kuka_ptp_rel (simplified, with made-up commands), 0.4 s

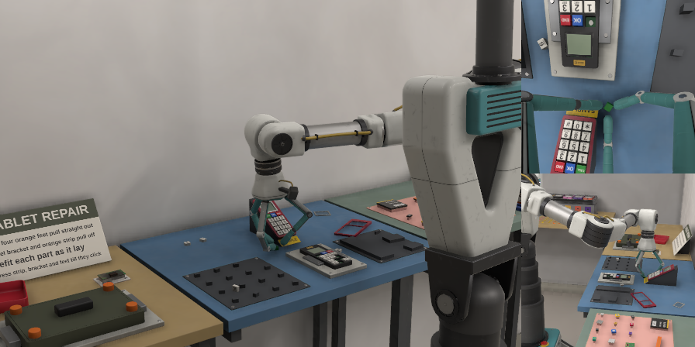R joints 74 26 -85 99 70 -95 13, 580 -64 -14, -1 -10 -99, 51 85 -9, 21, tips 0 -17 168, 15 8 168, -15 9 168. Torso joints 322. Base. Camera -651 942 608, 76 -59 -26, -62 -79 -1

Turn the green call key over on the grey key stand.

PTP_REL {A1 -0.11, A2 -0.18, A3 -0.20, A4 -0.16, A5 -0.31, A6 -0.03, A7 0.10}
GRIP(21.3)
